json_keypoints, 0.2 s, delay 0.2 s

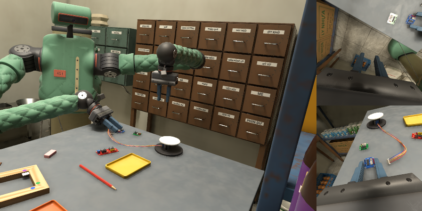R 603 249 15, 50 72 -48, 82 -57 0, 31. L 590 452 154, -10 7 -99, -57 -82 0, 30. Camera 1562 131 378, -93 29 -25, 27 96 10
{"right": {"points": [542.6, 162.6, 72.3, 581.8, 263.5, 14.5, 623.5, 234.5, 14.5]}, "left": {"points": [601.9, 444.5, 273.6, 575.6, 431.9, 154.5, 604.3, 472.9, 154.4]}}

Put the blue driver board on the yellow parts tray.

{"right": {"points": [542.9, 162.9, 71.2, 594.7, 254.7, 13.1, 611.1, 243.3, 13.1]}, "left": {"points": [589.6, 480.9, 281.9, 563.0, 469.1, 162.8, 591.7, 510.1, 162.9]}}
